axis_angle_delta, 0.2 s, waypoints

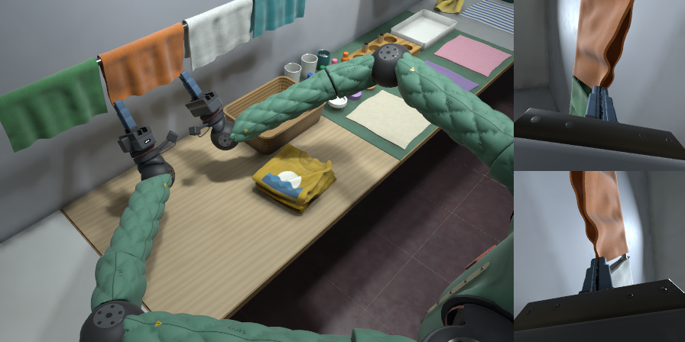R 1011 13 340, 59 17 79, -80 0 60, 2. L 1011 221 348, 60 0 80, 80 0 -60, 3. Base. Camera 144 620 1027, 48 -51 -71, -71 -70 2

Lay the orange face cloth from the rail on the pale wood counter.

right position: -2.2 -0.1 0.1; rotation: -0.19 0.95 0.25 5.3; gripper: 0.0
left position: -2.2 0.0 0.0; rotation: 0.01 1.00 -0.01 4.6; gripper: 0.0
base: 0.0 0.0 0.0
